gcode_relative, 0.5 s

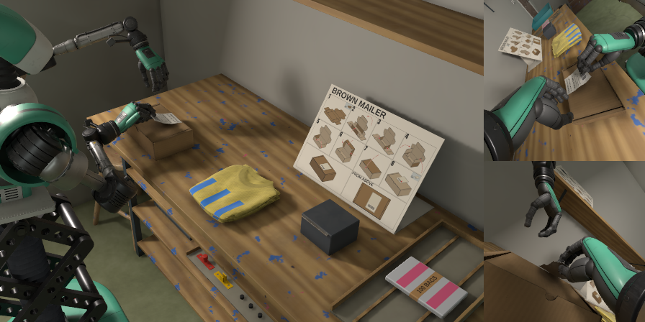R 492 183 115, 89 8 -45, 45 3 89, 0, tips 15 43 123, 24 54 125, 7 54 125, -10 43 55, -22 42 51. L 548 289 166, 0 0 -100, -23 97 0, 30, tips 15 -24 124, 21 -69 125, 4 -70 125, -12 -70 121, -28 -72 109. Base. Camera -102 -1348 1060, 44 69 -58, 85 -53 0

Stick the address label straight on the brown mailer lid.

T1 G91 G1 X-0.8 Y-0.5 Z-2.6
T2 G91 G1 X0.0 Y0.0 Z0.0 A0.0 B0.0 C0.0 S30.2
